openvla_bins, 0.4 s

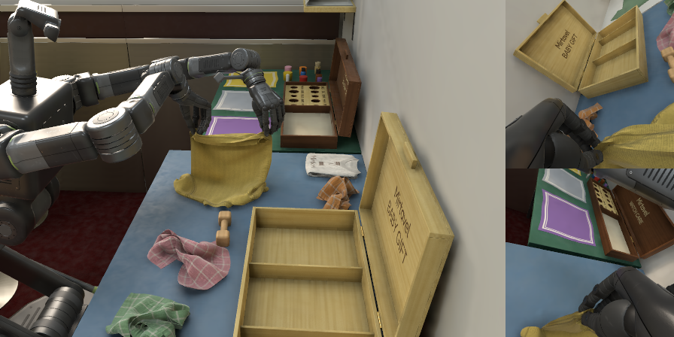R -176 -115 1468, 0 90 43, 61 -34 72, 0, tips 13 46 124, 23 56 127, 1 52 127, -12 47 122, -27 49 109. L 43 -111 1451, 15 91 38, -46 -28 84, 0, tips 17 -36 125, 21 -51 126, 5 -49 126, -12 -47 122, -27 -49 109. Base. Camera 1561, -1 -88 -47

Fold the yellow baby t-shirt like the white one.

127 132 120 128 128 128 1 128 128 128 128 128 128 128 128 128 128 128 128 128 128 128 128 132 120 128 128 128 0 128 128 128 128 128 128 128 128 128 128 128 128 128 128 128 128 137 128
